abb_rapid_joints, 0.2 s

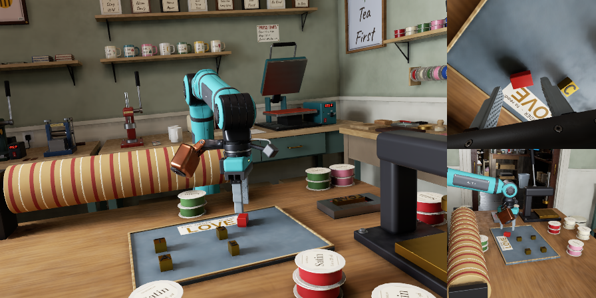R joints -14 5 95 0 79 116, 693 160 63, 0 0 -100, 98 -21 0, 58. Base. Camera 1525 173 346, -98 -6 -17, -4 100 -8
MoveAbsJ [-14.2,5.4,95.4,-0.1,79.0,116.1], vmax, fine, tool0;
g_MoveTo 57.7;
Set_base [0.0,0.0,0.0];

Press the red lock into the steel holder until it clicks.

MoveAbsJ [-14.3,5.7,97.0,-0.2,77.2,115.7], vmax, fine, tool0;
Set_base [-0.1,0.0,0.0];
